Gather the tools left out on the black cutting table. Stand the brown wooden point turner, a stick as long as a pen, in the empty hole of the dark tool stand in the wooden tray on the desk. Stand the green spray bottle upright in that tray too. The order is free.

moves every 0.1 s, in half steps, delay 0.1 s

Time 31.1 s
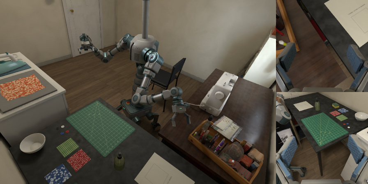C537 R407634553533521408406499466096e431683635 L586678403519568430403501474096e521688474

L399510464498506499500e444496540
L396512465497508501500e447494539
L397512467497508501500e446488537
L398512470497506501500e430470533
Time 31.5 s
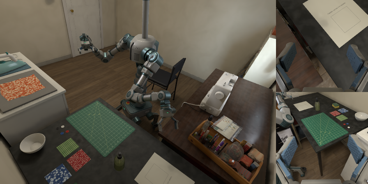C537 R407634553533521408406499466096e431683635 L564681395516568428402501479096e509687483

L395510471497506501500e433466532
L395510471497508501500e438462530
L395512471497508501500e441458529
L393512474497508501500e453466529
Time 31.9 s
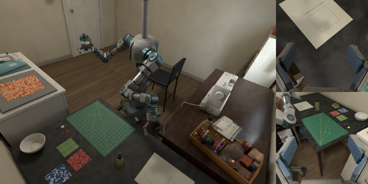C537 R407634553533521408406499466096e431683635 L541684388512567426401501484096e496681489

L394512477498508499500e468480526
L394514477498508499500e476486523
L394514477497508501500e481486519
L401512481497508501500e483488514
